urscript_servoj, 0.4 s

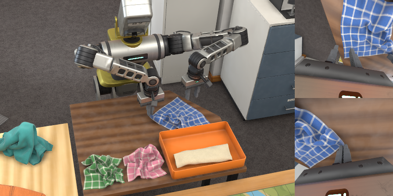R joints 129 8 -116 109 -56 63 -103, 332 10 836, -1 0 -100, 11 -99 0, 2. L joints 125 62 -107 130 -67 91 -105, 310 216 874, -3 -1 -100, 16 -99 1, 36. Torso joints 233. Base. Camera 1632 -406 2164, -71 22 -67, 28 96 2
servoj([2.2479, 0.1457, -2.0289, 1.9087, -0.9716, 1.1013, -1.7996]) # right
rq_move(251) # right
servoj([2.1810, 1.0750, -1.8701, 2.2715, -1.1627, 1.5809, -1.8310]) # left
rq_move(173) # left
set_torso([0.233])
set_base([0.000, 0.000, 0.0000])

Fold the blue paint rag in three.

servoj([2.2212, 0.2521, -2.0488, 1.9257, -1.0202, 1.1368, -1.9696]) # right
rq_move(250) # right
servoj([2.1722, 0.9375, -1.8689, 2.2993, -1.0859, 1.4862, -1.5391]) # left
set_torso([0.234])
